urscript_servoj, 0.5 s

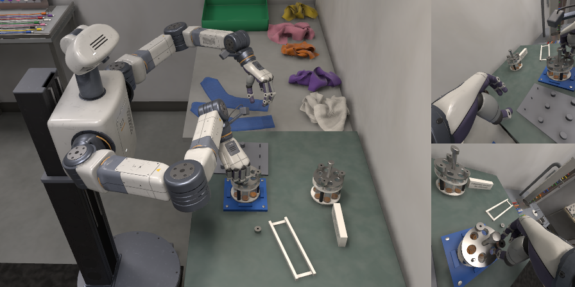R joints 104 28 -96 115 76 -113 135, 489 -128 114, 0 0 -100, 59 -81 0, 13, tips 14 27 124, 17 66 125, 7 44 72, -10 41 63, -21 40 57. L joints 92 62 -77 105 100 -55 13, 559 187 183, 0 -30 -95, -82 55 -17, 38, tips 15 -21 124, 24 -73 126, 6 -73 125, -10 -40 66, -21 -39 59. Torso joints 617. Camera 495 -1082 1069, -6 76 -65, 100 4 -4
servoj([1.8175, 0.4938, -1.6796, 2.0041, 1.3292, -1.9708, 2.3539]) # right
rq_move(221) # right
set_thumb([0.014, 0.027, 0.124]) # right
set_index([0.017, 0.066, 0.125]) # right
set_middle([0.007, 0.044, 0.072]) # right
set_ring([-0.010, 0.041, 0.063]) # right
set_little([-0.021, 0.040, 0.057]) # right
servoj([1.6066, 1.0835, -1.3461, 1.8409, 1.7413, -0.9614, 0.2295]) # left
rq_move(155) # left
set_thumb([0.015, -0.021, 0.124]) # left
set_index([0.024, -0.073, 0.126]) # left
set_middle([0.006, -0.073, 0.125]) # left
set_ring([-0.010, -0.040, 0.066]) # left
set_little([-0.021, -0.039, 0.059]) # left
set_torso([0.617])

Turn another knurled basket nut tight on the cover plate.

rq_move(255) # right
set_thumb([0.006, 0.041, 0.123]) # right
set_index([0.025, 0.052, 0.124]) # right
rq_move(153) # left
set_thumb([0.015, -0.020, 0.124]) # left
set_index([0.024, -0.074, 0.126]) # left
set_middle([0.007, -0.074, 0.125]) # left
set_ring([-0.010, -0.041, 0.065]) # left
